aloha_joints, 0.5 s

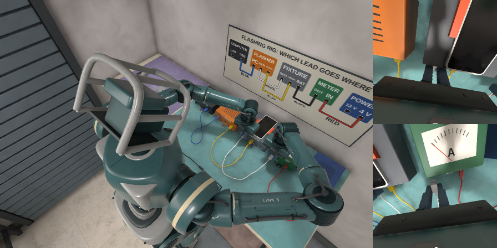R joints 100 48 -112 94 -84 75 -135, 491 -256 62, 0 1 -100, -2 -100 -1, 15. L joints 87 -8 -99 55 -87 80 -118, 512 -88 40, 1 -2 -100, -1 -100 2, 11. Torso joints 382. Base. Camera -64 -340 904, 39 48 -79, 72 -69 -6
[1.515, -0.132, -1.734, 0.952, -1.525, 1.392, -2.062, 0.10, 1.740, 0.839, -1.949, 1.647, -1.465, 1.306, -2.353, 0.13, 0.382, 0.000, 0.000, 0.000]

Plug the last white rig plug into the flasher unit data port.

[1.524, -0.113, -1.727, 0.978, -1.516, 1.403, -2.058, 0.20, 1.738, 0.820, -1.945, 1.651, -1.466, 1.305, -2.329, 0.00, 0.382, 0.000, 0.000, 0.000]
